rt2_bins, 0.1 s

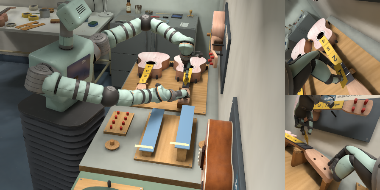R 540 320 57, 3 66 -75, 81 42 40, 0, tips 17 37 67, 14 43 105, 5 37 62. L 497 458 122, 12 -31 -94, 34 -88 33, 14, tips 15 -14 105, 14 -44 105, 5 -38 54. Base. Camera 1005 -1164 934, -38 79 -49, 90 44 2

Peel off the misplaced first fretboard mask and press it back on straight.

0 128 128 128 128 128 128 255 128 128 128 128 128 128 128 128 128 127 127 132 128 128 128 210 128 128 128 128 128 128 128 128 128 128 128 128
